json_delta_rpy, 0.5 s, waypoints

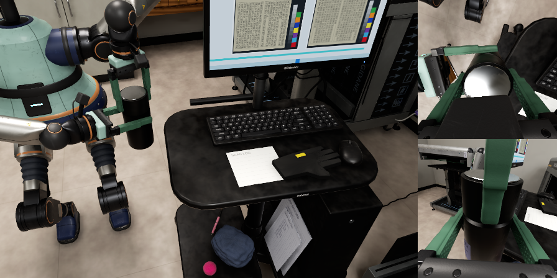R 323 295 878, -37 92 -14, 93 38 -1, 75. L 326 285 922, -1 0 -100, -41 91 0, 75. Camera 1083 261 1409, -73 23 -65, 29 96 1

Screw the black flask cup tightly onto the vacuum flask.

{"right": {"position": {"x": -1.3, "y": -1.3, "z": 1.0}, "rotation": {"roll": 0.5, "pitch": -0.1, "yaw": 2.0}, "grip": 1.00}, "left": {"position": {"x": -0.3, "y": 0.4, "z": 0.1}, "rotation": {"roll": 0.2, "pitch": -0.2, "yaw": 1.8}, "grip": 0.82}}
